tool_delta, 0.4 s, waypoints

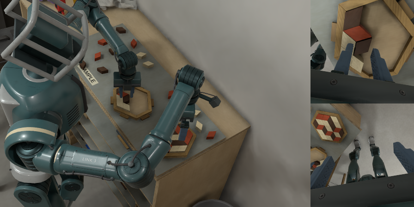R 179 1131 853, 0 100 0, -3 0 -100, 110. L -2 1461 1232, 0 100 1, 100 0 8, 34. Base. Camera 1527, 6 77 63, 100 -8 0

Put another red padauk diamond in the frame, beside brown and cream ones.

R500500500 L527657495501499516508 B500500500
